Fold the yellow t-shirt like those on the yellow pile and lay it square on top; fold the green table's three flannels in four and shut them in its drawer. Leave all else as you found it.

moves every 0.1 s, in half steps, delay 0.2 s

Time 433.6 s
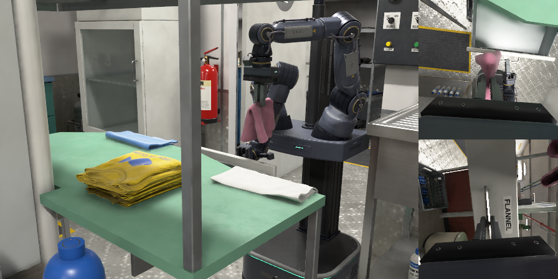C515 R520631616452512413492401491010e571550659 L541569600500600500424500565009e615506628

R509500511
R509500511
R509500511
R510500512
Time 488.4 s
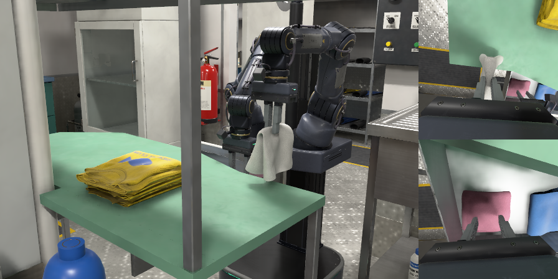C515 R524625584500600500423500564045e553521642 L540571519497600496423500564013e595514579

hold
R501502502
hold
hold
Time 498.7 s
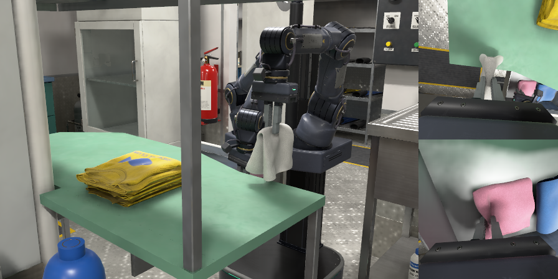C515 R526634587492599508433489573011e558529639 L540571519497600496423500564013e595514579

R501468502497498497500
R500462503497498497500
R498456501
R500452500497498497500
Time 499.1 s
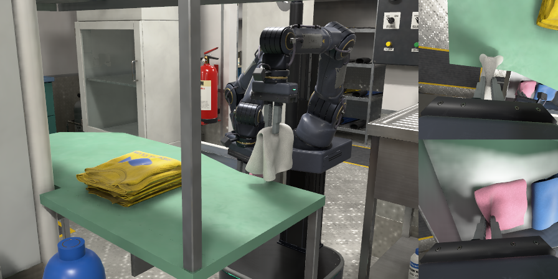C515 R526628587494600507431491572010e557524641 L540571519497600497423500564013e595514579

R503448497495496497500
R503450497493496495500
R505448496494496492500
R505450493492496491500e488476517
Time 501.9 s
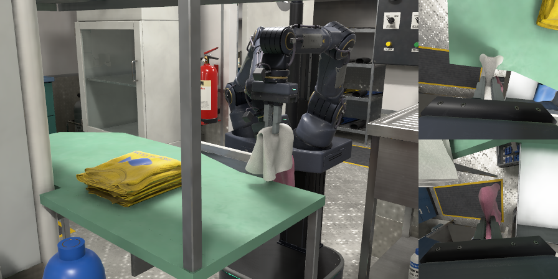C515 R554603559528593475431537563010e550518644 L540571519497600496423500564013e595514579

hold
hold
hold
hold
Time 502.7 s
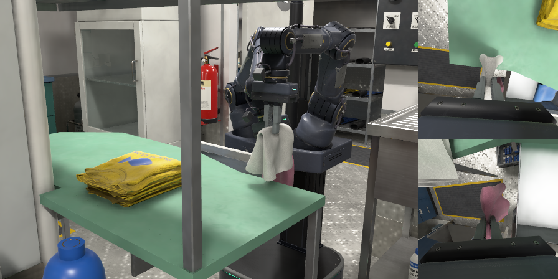C515 R554603559528593475431537563010e550518644 L540571519497600496423500564013e595514579

hold
hold
hold
hold
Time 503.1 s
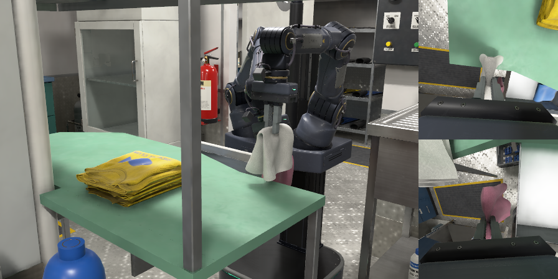C515 R554603559528593475431537563010e550518644 L540571519497600496423500564013e595514579

hold
hold
hold
hold
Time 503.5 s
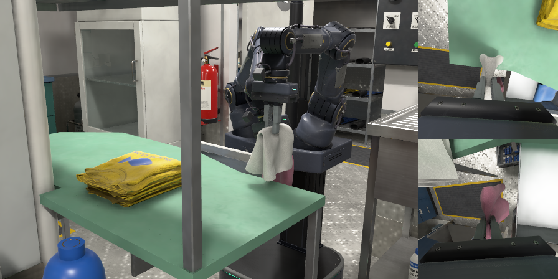C515 R554603559528593475431537563010e550518644 L540571519497600496423500564013e595514579

hold
hold
hold
hold
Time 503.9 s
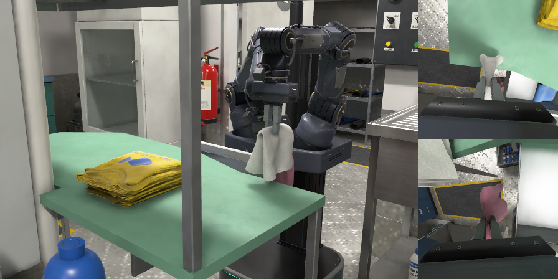C515 R554603559528593475431537563010e550518644 L540571519497600496423500564013e595514579

hold
hold
hold
hold
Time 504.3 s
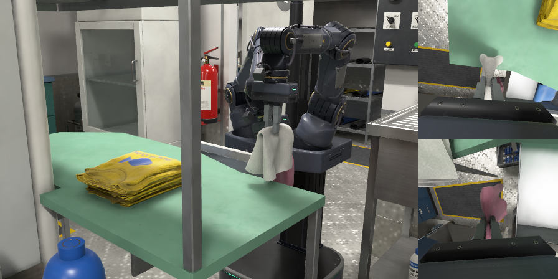C515 R554603559528593475431537563010e550518644 L540571519497600496423500564013e595514579

hold
hold
hold
hold
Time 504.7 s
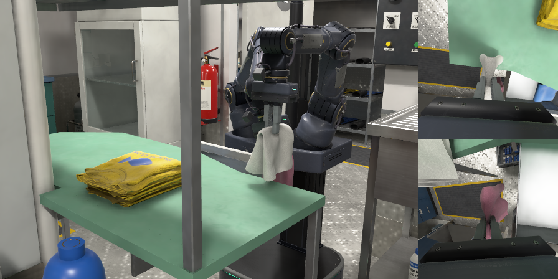C515 R554603559528593475431537563010e550518644 L540571519497600496423500564013e595514579

hold
hold
hold
hold
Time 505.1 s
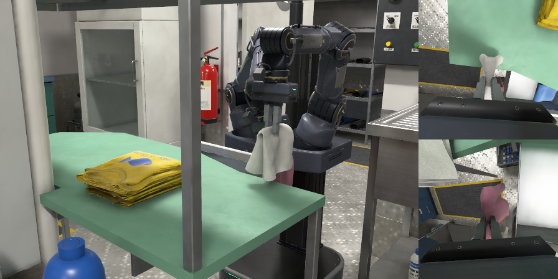C515 R554603559528593475431537563010e550518644 L540571519497600496423500564013e595514579

hold
hold
hold
hold
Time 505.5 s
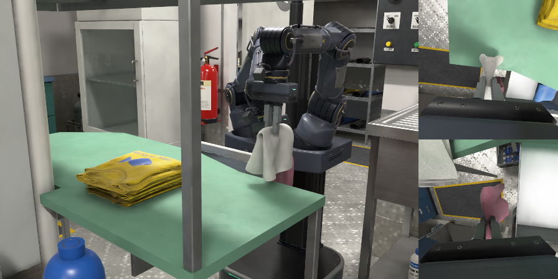C515 R554603559528593475431537563010e550518644 L540571519497600496423500564013e595514579

hold
hold
hold
hold
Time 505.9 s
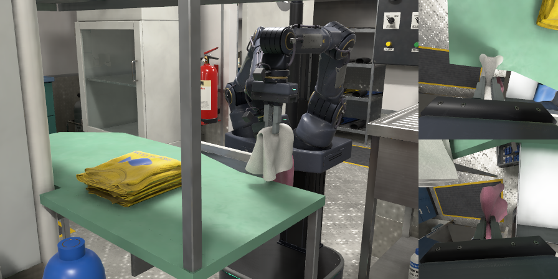C515 R554603559528593475431537563010e550518644 L540571519497600496423500564013e595514579

hold
hold
hold
hold
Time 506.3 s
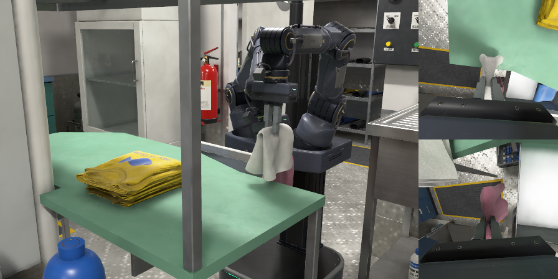C515 R554603559528593475431537563010e550518644 L540571519497600496423500564013e595514579

hold
hold
hold
hold
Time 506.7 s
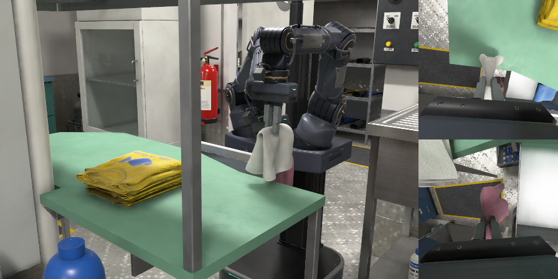C515 R554603559528593475431537563010e550518644 L540571519497600496423500564013e595514579

hold
hold
hold
R498500504497500497500
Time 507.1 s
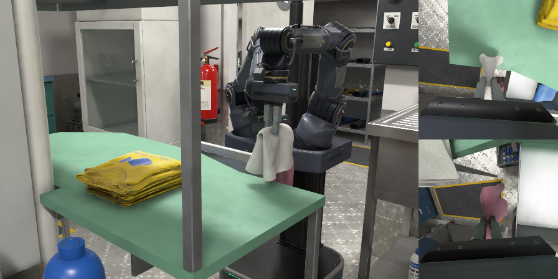C515 R554603559528593475431537563010e550518644 L540571519497600496423500564013e595514579

R497504505495500497500
R495508507492500493500
R492512509492500491500
R489516512491502489500
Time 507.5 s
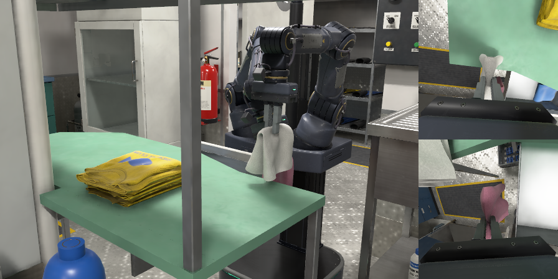C515 R553604559529592473432540562009e549517645 L540571519497600496423500564013e595514579

R487516516488502489500
R479516522486500486500
R473516527486500486500
R468516531487500484500e438490506
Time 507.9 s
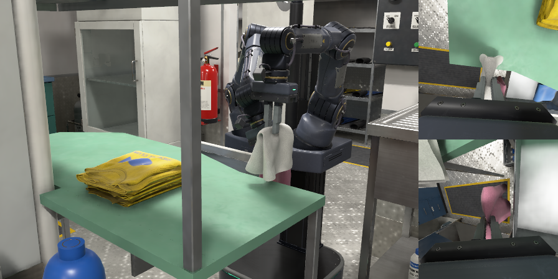C515 R551608562536587466436550559009e543514646 L540571519497600497423500564013e595514579

R467516532489500486500e437494508
R467518532488500489500
R465522533490500490500
R468528531492498491500
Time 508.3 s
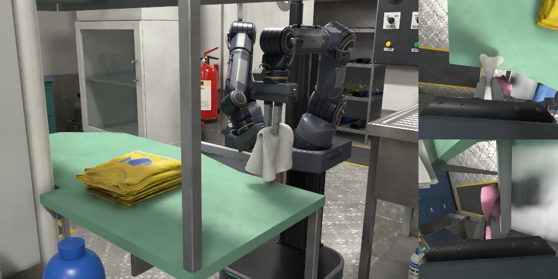C515 R544612568545579458442561554009e529512648 L540571519497600497423500564013e595514579

R471534528495498494500
R476542525
R479548522
R481544521
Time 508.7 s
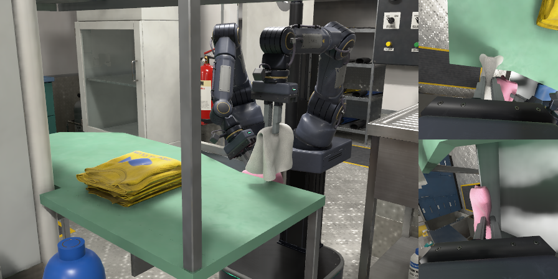C515 R536620574549574454445567550009e513514649 L540571519497600496423500564013e595514579

R479534522
R478526523
R478520523
R481512518e486506499
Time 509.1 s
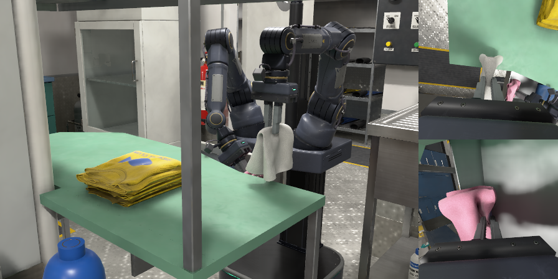C515 R532629579549574455445567550009e506518647 L540571519497600496423500564013e595514579

R486508514e493504498
hold
R498500504
hold
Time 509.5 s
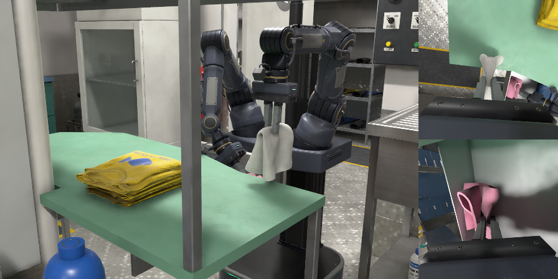C515 R529631582549574455445567550009e504519647 L540571519497600496423500564013e595514579

hold
R498496504503500503500
R497494505505500506500
R495490507509500511500
R493488508513502513500
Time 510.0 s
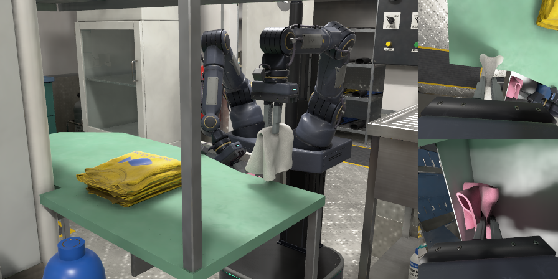C515 R528630582548576456443565551009e506518647 L540571519497600496423500564013e595514579

R493488508514502514495
R492488509513500516500
R490486510514500517500
R489486512515500516500
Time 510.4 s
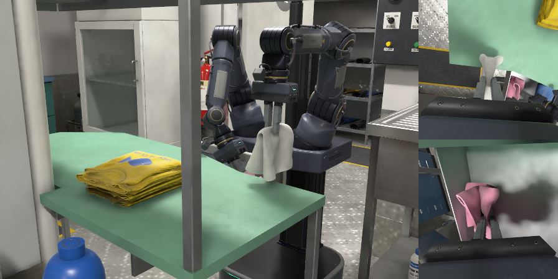C515 R527628583539585464438553557009e517514647 L540571519497600496423500564013e595514579

R486486514514500514500
R484486515513500516500
R489488514510500512500
R492492512508500509500
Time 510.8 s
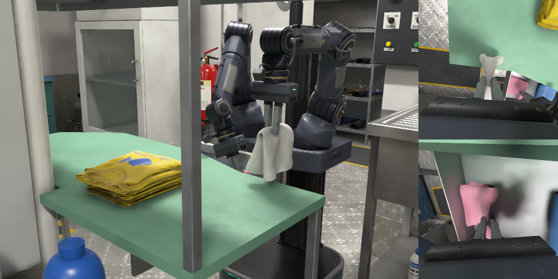C515 R524625586529592473432539562008e528511648 L540571519497600497423500564013e595514579

hold
R497498503501500502500
R498498501
hold
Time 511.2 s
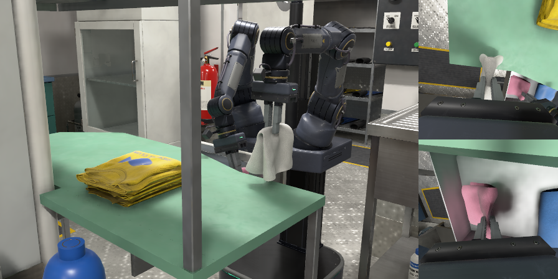C515 R523624587525594476431534564008e532511648 L540571519497600496423500564013e595514579

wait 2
R499502506497500497500
R495508509495500494500
R490512510491500489500
R490514513489498486500
